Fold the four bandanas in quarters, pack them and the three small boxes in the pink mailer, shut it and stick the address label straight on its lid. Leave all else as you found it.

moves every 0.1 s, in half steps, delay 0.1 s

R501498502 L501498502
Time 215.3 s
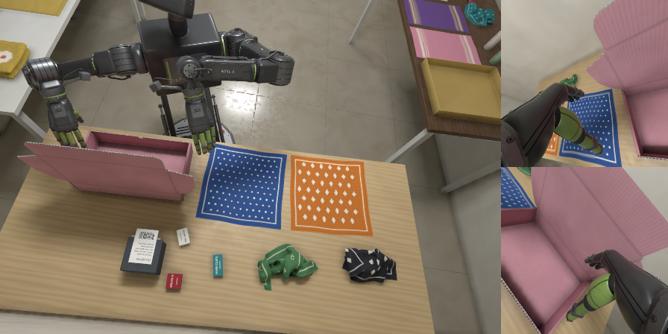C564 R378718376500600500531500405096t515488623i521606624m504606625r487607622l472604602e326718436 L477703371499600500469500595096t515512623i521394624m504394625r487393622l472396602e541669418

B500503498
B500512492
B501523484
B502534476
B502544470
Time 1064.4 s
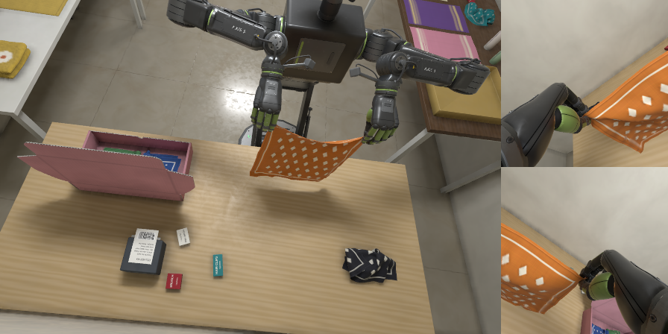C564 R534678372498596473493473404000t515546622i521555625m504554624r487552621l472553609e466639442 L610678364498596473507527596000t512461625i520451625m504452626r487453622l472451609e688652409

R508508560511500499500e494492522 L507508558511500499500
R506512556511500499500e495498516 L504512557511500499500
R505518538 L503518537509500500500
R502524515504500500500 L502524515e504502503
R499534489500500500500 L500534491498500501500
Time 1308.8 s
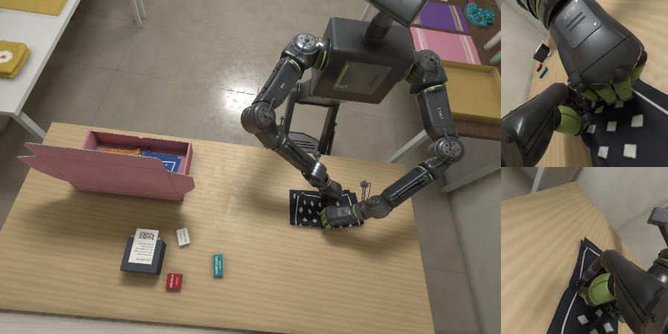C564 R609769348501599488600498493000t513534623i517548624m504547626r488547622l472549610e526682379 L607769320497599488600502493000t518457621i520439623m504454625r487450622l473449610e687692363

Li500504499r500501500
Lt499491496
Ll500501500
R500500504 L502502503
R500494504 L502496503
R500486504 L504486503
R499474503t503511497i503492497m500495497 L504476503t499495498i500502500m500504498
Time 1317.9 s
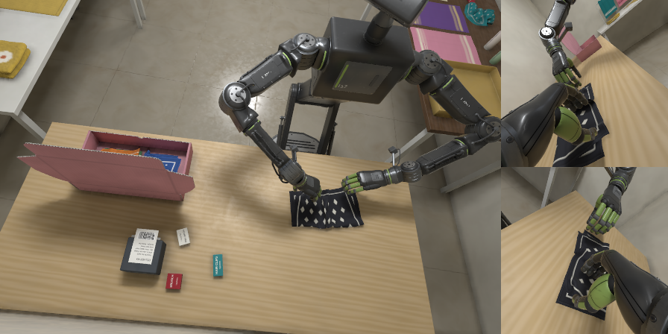C564 R582756348500600500600500492050t515514624i521579625m504579625r488580622l473582609e506680394 L631756355466594496593534509050t515486625i521421626m504421625r487420621l472418609e732692388

R501504497t500506500i500495500m500495500r500495500l500495500 L497504504t500487500i500512500m500512500r500512500l500512500
R499510494e509500491 L496512505
R498516492i500495500m500495500r500494500l500495500 L494520506t500492500i500508500m500507500r500508500l501507500
R497520490t500504500i500495500m500495500r500495500l500495500 L492522507t500494498i500504499m500501499r500504500l501504500
R497526495t500503500i500496500 L494524506t500498500i500502500m500502500l500502500e490512494
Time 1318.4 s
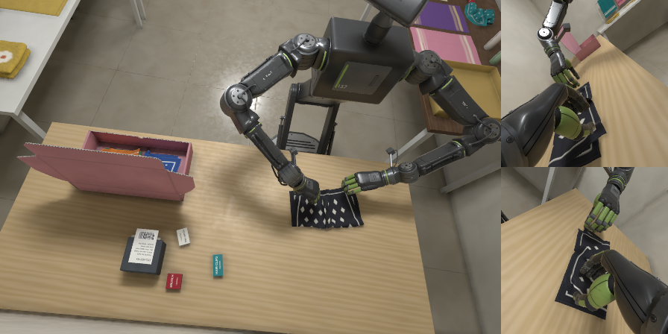C564 R582760346500600500600500493038t515520624i521573625m504573625r488573622l473575609e508682393 L629760356466594497594534509028t515474624i521432625m504431625r487431621l473429609e730694387

R498524497t500499500i500499500m500499500 L496524505t500494499i500504499
R498524501t500505499i500497499m500498499 L497522504t501488497i500507498m500504499
R499524503t500502500i500499500m500499500 L499520503t500501500i499500500m500499500
R501520502t500505500i500497500m500498500 L501516502i500497501m500500501
R500512500t501509498i500495499m500497499r500494500l500494500 L501512502t499507502m500500501
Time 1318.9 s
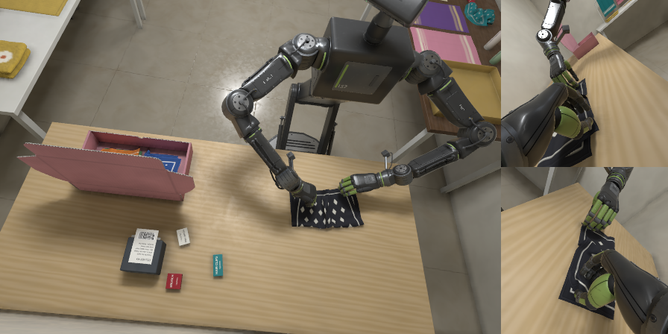C564 R582766346500600500600500493031t515524624i521570625m504570625r488571622l473573609e509685392 L629766356466594497594534509018t515468623i521436625m504433625r487433621l472431609e729698387

Rt500499500i500501500m500501500r500500499l499500500 Lm500501500
R501500502l500501500 L499500503
Rr500503500
hold
R499498503
hold
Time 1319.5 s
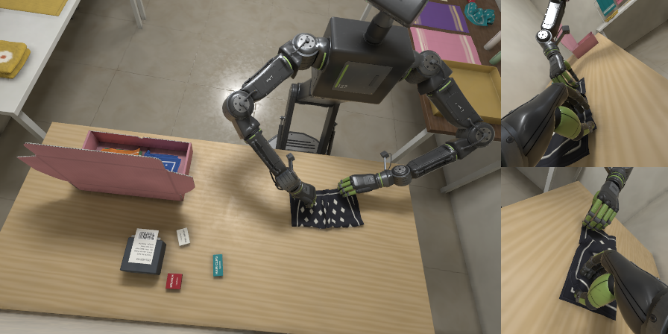C564 R582768345500600500600500492032t515523624i521570625m504571625r488571622l473572609e509687392 L629767356466594497594534509024t515473625i521434625m504434625r487433621l472431609e729699387

Rt500504500i500496500m500495500r500495500l500495500
hold
Rt500504500i500495500m500495500r500494500l500495500 L501500502
Rt500503500i500495500m500495500r500494500l500495500 L501502502
R499498503t500503500m500495500r500494500l500495500
Rt500503500i500495500m500495500r500494500l500495500 L498500501
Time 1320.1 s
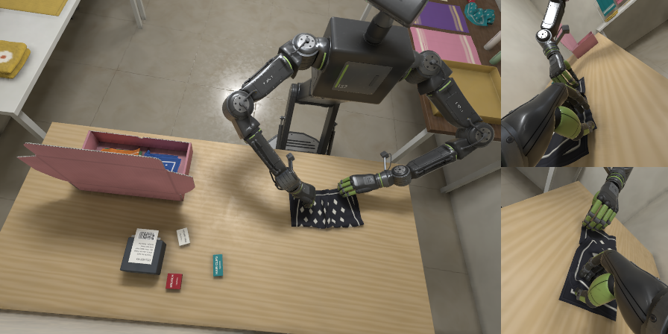C564 R582768346500600500600500492019t515529624i521563625m504563625r488562622l472564609e509687392 L629768356466594497594534509024t515473624i521434625m504434625r487433621l472431609e729699387

R499500503t500503500i500495500m500495500r500494500l500495500
Rt500503500i500495500m500495500r500494500l500495500
Rt500504500i500495500m500495500r500494500l500495500 L501500502
Rt500499500i500495500m500495500r500494500l500495500
Ri500495500m500495500r500494500l500495500 Lt500501500
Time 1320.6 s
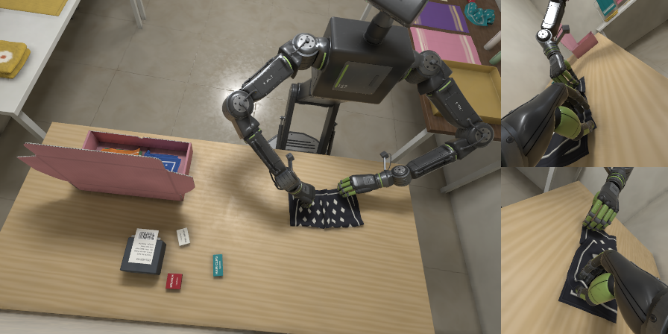C564 R581768346500600500600500492009t515533624i521557626m504556625r487554622l472557609e509687392 L629768356466594497594534509023t515472624i521434625m504434625r487433621l472431609e728699387

Ri500494500m500495500r500494499l500495500
Ri500494500m500494500l500494500
Ri500494499m500494500 L499500503
Rt500506499i500496498m500499499 Lt500502500
Rt501513497i499495498m500498498
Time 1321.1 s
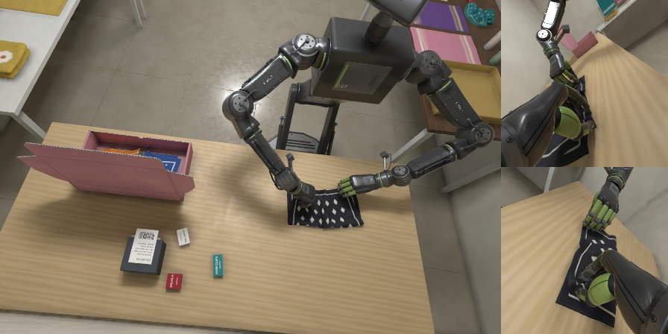C564 R581768346500600500600500492004t515530624i521549625m504548626r487547621l472550609e509687392 L629768356466594497594534509023t515472624i521434625m504434625r487433621l472431609e728700387

Rt501518495i499493497m500497497
Rt501517495
Lt500502501
Rm501495498
Ri499490496
L501500502t500503501
R498494501t500515495m501494497 L505500502
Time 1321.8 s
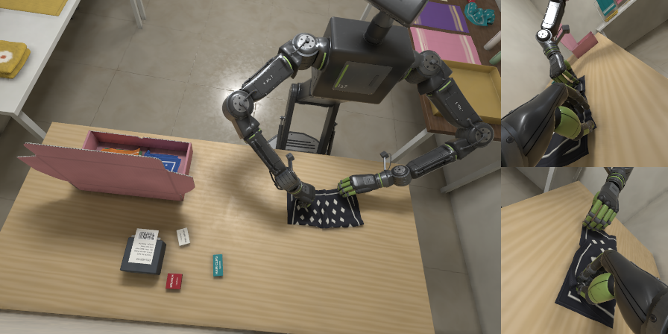C564 R581768346500600500600500492000t516535624i522550625m503550626r487547621l472549609e509687392 L629768356466594497594534509023t515472624i521434625m504434625r487433621l472431609e728699387

R498492501 L510502501
R497492502 L512502500
L512502500
R497496502 L512500500t500505500
R496498500 L513500502
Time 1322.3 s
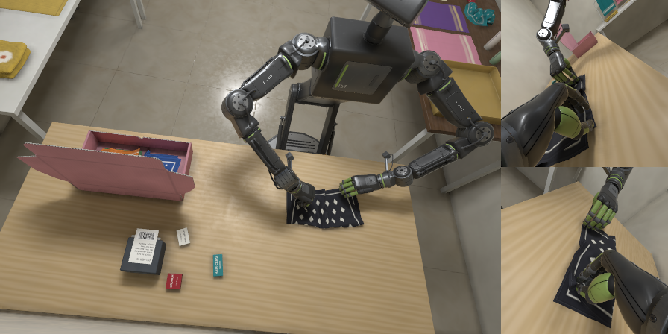C564 R580767346500600500600500492000t517536624i522550625m503549626r487547621l472549609e508686393 L632768355466594496594534509022t515471624i521434625m504434625r487433621l472431609e730700389

R496498500 L512500500t500506501
R495498503 L512500500
R495498503 L513500499
R495500503 L513502499
R494500501 L512502498t499505501
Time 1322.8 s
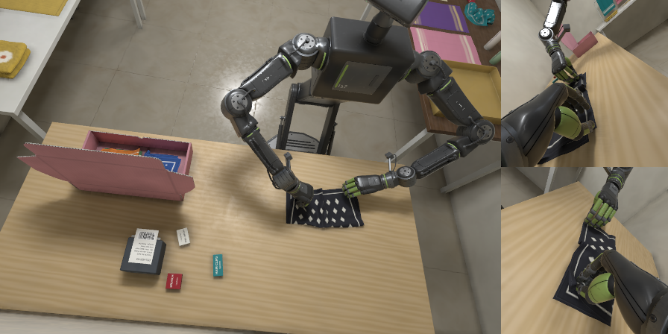C564 R579767346500600500600500492000t517536624i522550625m503549626r487547621l472549609e508686393 L635768355466594496594534509023t516472624i521434625m504434625r487433621l472431609e732700391

R494498501 L512502498
R494498501 L512502498
R494500501 L511502499t499506501
L507502501
R499498503
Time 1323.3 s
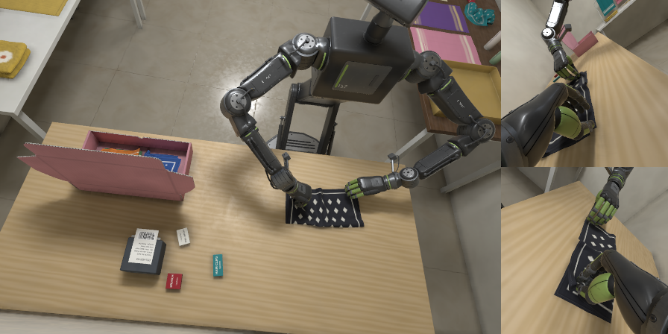C564 R577767346500600500600500492000t517536624i522550625m503549626r487547621l472549609e507687394 L637768354466594496594534509023t516472624i521434625m504434625r487433621l472431609e733701393

Lt498507501
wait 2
R497498504 L503502501
R494498506 L504502500
R490498508 Lt499507501
R490498508 L504502503
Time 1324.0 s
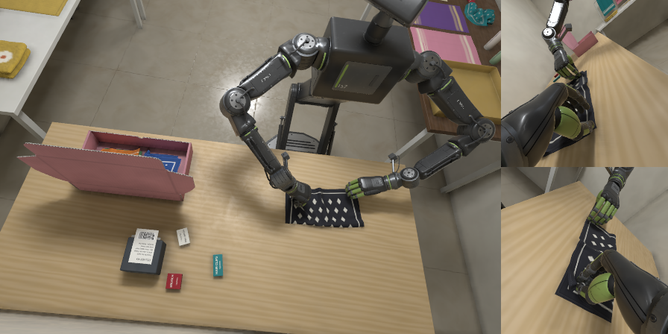C564 R576767346500600500600500492000t517536624i522550625m503549626r487547621l472549609e506687395 L638768354466594496594534509023t515472624i521434625m504434625r487433621l472431609e733701393

R492500507 L505502502
R492500507
R492498507 Lt499507500
R492498507 L504502500
hold
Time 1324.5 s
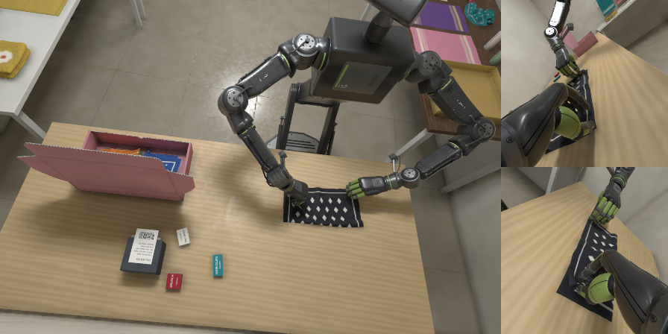C564 R574767348500600500600500492000t517536624i522550625m503549626r487547621l472549609e504687397 L638768354466594497594534509025t515473624i521434625m504434625r487433621l472431609e733701393

Lt499506501
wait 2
R497498502t500513496i498492497m501496498r500502501l500501500 L501498502t499505501
R493498504t499505498i499502499m501504499r500508501l499506500 L501494502t499505502
R494498506t499495500i499512500m501509498r499515501l499517501 L501490502t500503501
R494498506t499492500i499513500m500514499r500517500l500518501 L501488502
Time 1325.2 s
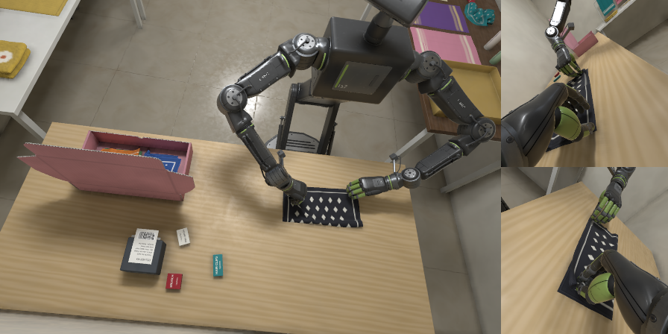C564 R573767348500600500600500492000t516535624i521550626m504551626r487549622l472551609e504687398 L638767354466594497594534509028t514476625i521434625m504434625r487433621l472431609e733700393

R494498506t499490501i500516500m500514500l501510500 L499488503t501497500e503488496
R496498505t500495501i500510499m500509501l501505499 L499488503t501495499
R497498502i500504500l501502499
Rm500500501
Rm500499500
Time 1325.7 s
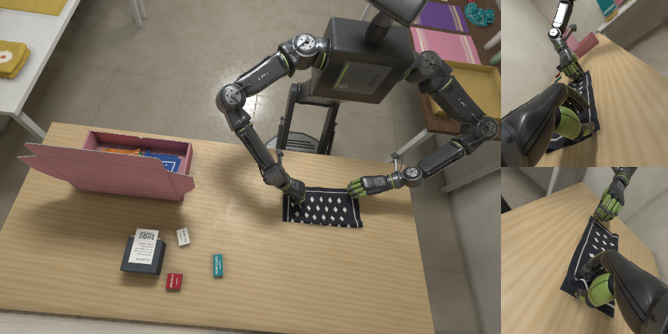C564 R571767349500600500600500492025t515527624i521567625m504567625r487566622l472568609e503687399 L638765354466594497594534509025t515474625i521434625m504434625r487433621l472431609e734698393

hold
hold
R500480504t500489500i500511500m500511500r500510500l500511500e499486498 L499484498t500512500i500488500m500488500r500489500l500489500
R502464503t500482500i500518500m500514500r500518500l500518500e497480499 L496470493t500518500i500482500m500482500r500486500l500485500
R501462502m500515500e495480503 L492466486499500498500m500485500l501487500
R503466505498500501500m500509500 L486472478499502494500m500492500r500491500
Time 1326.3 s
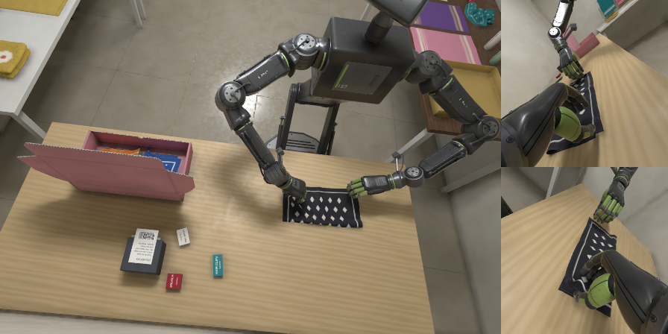C564 R572763349500600500600500493049t515515625i521580626m504577625r487579622l472583610e502683399 L638761352466594496594534509050t515486625i521420626m504420625r487422622l472419609e734695391

R507474505497500499500m500505500 L481478465498504492500l500496500
R512480505496498500500 L479486454496504489500
R519486505496498500500 L474488446496504489500
R526488506496500500500 L471488440496504489500
R531490506496500500500 L469490440495504487500e445484450
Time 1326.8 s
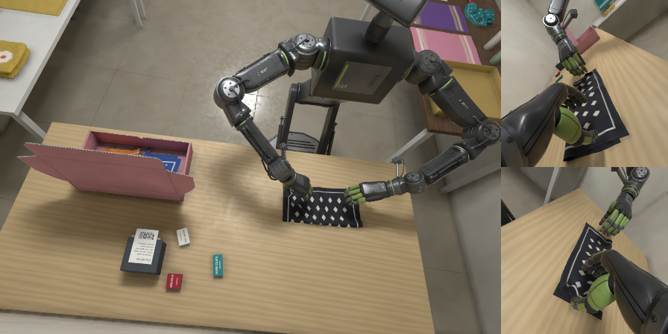C564 R575757350500600497600500493060t515509625i521584626m504584625r487584622l473586609e502681399 L632757340474597495596526505060t515491624i521416625m504416625r487415622l472413609e724692380

R532490505496498500500 L467492445495504487500e442482452
R533492507496498500500 L467494452495504487500e443486459
R537496505496500500500 L465496462493504488500e446488464
R540498503496500500500 L463498475494504490500
R544498501496500500500e524492473 L460498481496504489500
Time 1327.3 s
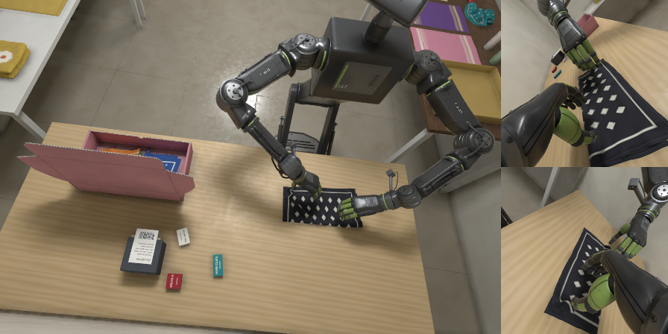C564 R584756351499600493600500494060t515509625i521584626m504584625r487584622l473586609e506679395 L623756327486599492599514500060t515491624i521416625m504416625r487415622l472413609e709688370

R549500502496498500500e532490466 L456502486496504489500
R556504501496498500500 L450504489494504490500
R562506500496500500500 L446510493496504489500
R564504499496500500500 L445506496495502491500e431492479
R552506499 L454508500496502493500
